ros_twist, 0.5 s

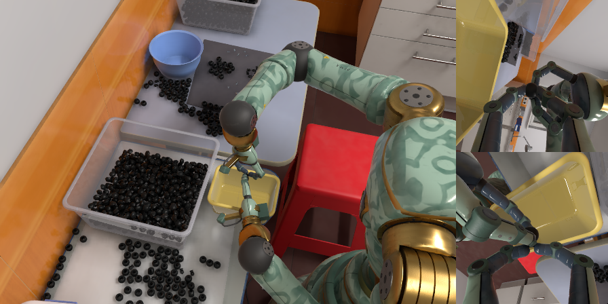R 343 -81 841, -18 1 -98, 89 -43 -17, 3, tips 0 -7 84, 0 7 85. L 347 -65 845, 31 -95 -4, 20 3 98, 4, tips 0 7 95, 0 -8 97. Camera 290 451 1604, 11 -60 -79, -97 -22 3

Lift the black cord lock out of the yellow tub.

right_twist: {linear: {x: -0.004, y: -0.007, z: 0.001}, angular: {x: 0.00, y: 0.00, z: 0.00}}
right_gripper: {position: 0.000}
right_thumb: {thumb_x: 0.000, thumb_y: 0.008, thumb_z: -0.007}
right_index: {index_x: 0.000, index_y: -0.010, index_z: -0.009}
left_twist: {linear: {x: 0.000, y: 0.000, z: 0.000}, angular: {x: 0.00, y: 0.00, z: 0.00}}
left_gripper: {position: 0.000}
left_thumb: {thumb_x: 0.000, thumb_y: 0.000, thumb_z: 0.000}
left_index: {index_x: 0.000, index_y: 0.000, index_z: 0.000}
